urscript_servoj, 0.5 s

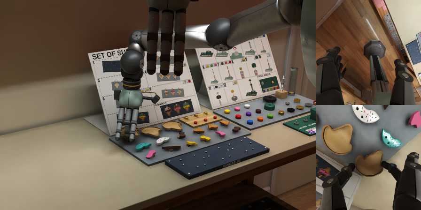R joints 47 41 -28 40 -80 -41 -16, 569 -507 53, 1 0 -100, 11 99 1, 63, tips 0 -42 145, 23 95 136, 0 39 146, -23 95 136. L joints 153 32 -127 114 -72 47 -107, 449 185 507, 0 0 -100, 0 -100 0, 126, tips 0 76 145, 23 -74 147, 0 -74 147, -23 -74 147. Torso joints 812. Base. Camera 434 1120 765, 3 -93 -36, -100 -4 4
servoj([0.8135, 0.7224, -0.4929, 0.6982, -1.3977, -0.7100, -0.2834]) # right
rq_move(127) # right
set_thumb([0.000, -0.042, 0.145]) # right
set_index([0.023, 0.095, 0.136]) # right
set_middle([0.000, 0.039, 0.146]) # right
set_ring([-0.023, 0.095, 0.136]) # right
servoj([2.6634, 0.5559, -2.2115, 1.9918, -1.2492, 0.8164, -1.8716]) # left
rq_move(0) # left
set_thumb([0.000, 0.076, 0.145]) # left
set_index([0.023, -0.074, 0.147]) # left
set_middle([0.000, -0.074, 0.147]) # left
set_ring([-0.023, -0.074, 0.147]) # left
set_torso([0.812])
set_base([0.000, 0.000, 0.0000])

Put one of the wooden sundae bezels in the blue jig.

servoj([0.9573, 0.8034, -0.9647, 0.7443, -1.3389, -0.3645, -0.1181]) # right
rq_move(157) # right
set_thumb([0.000, -0.041, 0.145]) # right
set_index([0.023, 0.098, 0.133]) # right
set_middle([0.000, 0.036, 0.146]) # right
set_ring([-0.023, 0.098, 0.133]) # right
servoj([2.6656, 0.5550, -2.2117, 1.9894, -1.2512, 0.8194, -1.8743]) # left
set_torso([0.811])
set_base([0.000, 0.000, 0.0004])
